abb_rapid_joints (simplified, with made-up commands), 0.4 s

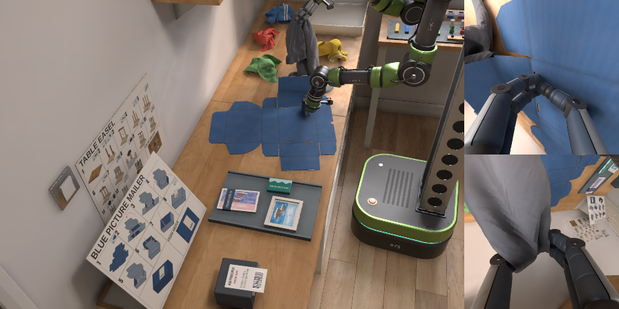R joints -19 7 120 -15 -86 -83, 579 -18 341, 47 60 -64, -50 78 37, 0, tips 0 -11 146, 12 2 147, -12 2 147. L joints -1 -3 83 -6 -69 -68, 497 151 14, 36 -53 -77, -13 78 -61, 0, tips 0 -1 143, 12 -8 145, -12 -5 147. Torso joints 742. Base. Camera 118 1621 1221, 33 -64 -70, -92 -38 -10
T_ROB_R: MoveAbsJ [-19.0,6.6,120.1,-15.3,-85.7,-83.2], v10, fine, tool0;
T_ROB_R: g_MoveTo 0.0;
T_ROB_R: Set_thumb [0.0,-10.5,145.7];
T_ROB_R: Set_index [11.5,2.4,146.6];
T_ROB_R: Set_middle [-11.5,1.5,147.0];
T_ROB_L: MoveAbsJ [-1.0,-3.3,82.7,-6.1,-68.6,-68.1], v10, fine, tool0;
T_ROB_L: g_MoveTo 0.0;
T_ROB_L: Set_thumb [0.0,-1.3,142.6];
T_ROB_L: Set_index [11.5,-8.0,145.1];
T_ROB_L: Set_middle [-11.5,-5.0,147.3];
Set_torso [742.2];
Set_base [0.0,0.0,0.0];

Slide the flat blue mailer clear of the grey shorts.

T_ROB_R: MoveAbsJ [-11.4,9.5,124.6,-10.1,-87.6,-89.6], v200, fine, tool0;
T_ROB_R: Set_thumb [0.0,2.6,140.7];
T_ROB_R: Set_index [11.5,-6.8,142.6];
T_ROB_R: Set_middle [-11.5,-8.6,141.8];
T_ROB_L: MoveAbsJ [-1.6,-3.1,81.2,-6.8,-67.7,-67.1], v20, fine, tool0;
T_ROB_L: Set_thumb [0.0,-0.2,143.3];
T_ROB_L: Set_index [11.5,-3.6,144.9];
T_ROB_L: Set_middle [-11.5,0.8,145.1];
